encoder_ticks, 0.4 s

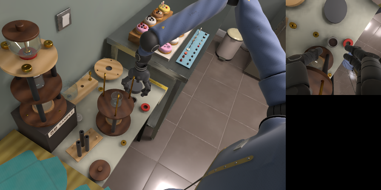R joints 116 30 -127 113 -60 11 -46, 703 -154 888, -1 -1 -100, -82 -57 1, 67, tips 0 -45 176, 15 44 178, -15 44 178. Torso joints 649. Camera 298 517 1816, 29 -56 -77, -75 -64 18
3363,2389,598,3334,1361,2177,1520,67,0,-45,176,15,44,178,-15,44,178,649

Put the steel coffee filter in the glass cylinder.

3291,2399,616,3313,1355,2117,1498,67,0,-46,176,15,44,178,-15,44,178,649
